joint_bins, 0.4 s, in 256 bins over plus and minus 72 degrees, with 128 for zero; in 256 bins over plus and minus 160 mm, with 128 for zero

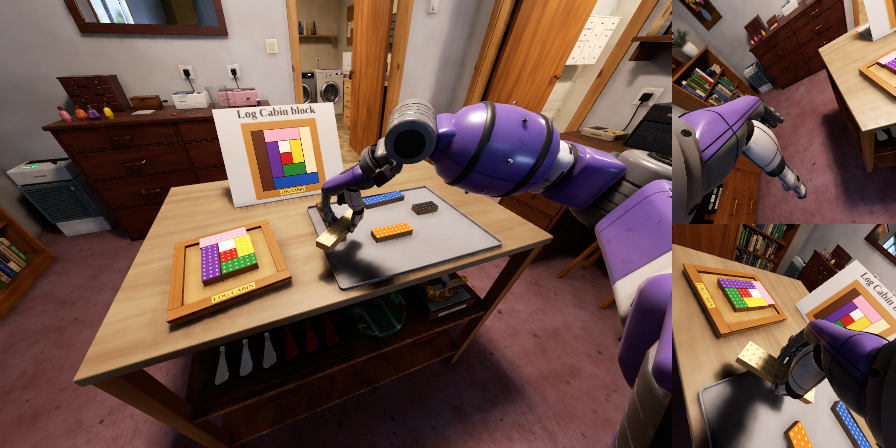R joints 106 79 -60 122 79 -66 21, 499 -277 91, 0 0 -100, 93 37 0, 28, tips 15 24 124, 23 67 126, 6 67 125, -10 43 56. L joints 114 79 -36 115 84 -98 32, 462 353 246, 0 0 -100, -100 0 0, 96, tips 15 12 123, 21 -106 124, 4 -106 125, -12 -107 122. Torso joints 260. Base. Head -35 37. Camera 199 -50 376, 65 -46 -61, -58 -81 0

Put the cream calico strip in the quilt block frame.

132 90 130 91 147 118 70 34 128 128 128 128 128 128 128 128 128 128 128 128 128 128 128 128 128 128 128 255 128 128 128 128 128 128 128 128 128 128 128 128 129 128 128 128 128 128
